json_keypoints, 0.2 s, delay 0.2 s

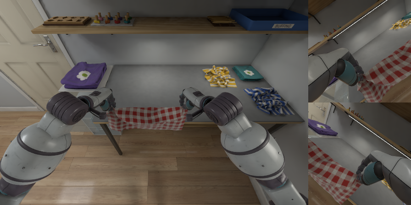R 562 -160 1007, 26 6 -96, 95 19 26, 0, tips 22 59 151, 31 74 154, 6 50 149. L 563 221 1007, 24 -5 -97, -96 15 -25, 0, tips 19 -47 153, 30 -64 155, 6 -62 152. Base. Head 0 49. Camera 162 0 1494, 66 0 -75, 0 -100 0
{"right": {"points": [531.1, -166.6, 1123.2, 552.5, -161.6, 1004.8, 571.4, -157.7, 1010.1], "thumb": [21.7, 59.3, 150.8], "index": [30.9, 73.9, 153.6], "middle": [6.4, 49.9, 148.9]}, "left": {"points": [533.7, 226.9, 1123.0, 553.2, 222.5, 1004.2, 572.3, 219.6, 1009.2], "thumb": [19.4, -47.4, 152.9], "index": [30.0, -64.2, 155.4], "middle": [5.7, -62.1, 151.8]}, "base": [0.0, 0.0, 0.000], "head": [-0.001, 0.852]}

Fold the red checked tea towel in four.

{"right": {"points": [539.0, -177.6, 1071.4, 557.0, -173.5, 952.5, 576.1, -169.6, 957.1], "thumb": [27.0, 89.0, 134.9], "index": [29.4, 53.1, 145.5], "middle": [6.7, 48.3, 147.7]}, "left": {"points": [540.5, 215.0, 1070.9, 557.1, 211.3, 951.6, 576.3, 208.4, 956.1], "thumb": [26.7, -84.6, 135.8], "index": [28.2, -35.1, 141.3], "middle": [6.8, -56.5, 148.5]}, "base": [0.0, -0.1, 0.000], "head": [-0.003, 0.851]}
